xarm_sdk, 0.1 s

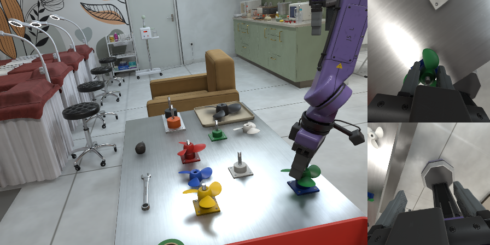R 418 78 1188, 0 0 -100, 0 -100 0, 94. L 273 518 911, 26 4 -96, 14 -99 0, 35. Camera -36 1147 1337, 70 -61 -37, -69 -72 -12
right.set_servo_cartesian([417.6, 77.5, 1188.1, -179.9, 0.0, -0.1])
right.set_gripper_position(850)
left.set_servo_cartesian([273.1, 517.8, 911.2, -179.9, -15.3, 8.3])
left.set_gripper_position(314)

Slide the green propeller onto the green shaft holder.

right.set_servo_cartesian([417.1, 77.6, 1188.3, -179.9, -0.1, -0.1])
left.set_servo_cartesian([273.1, 518.0, 916.0, -179.9, -15.2, 8.3])
left.set_gripper_position(260)
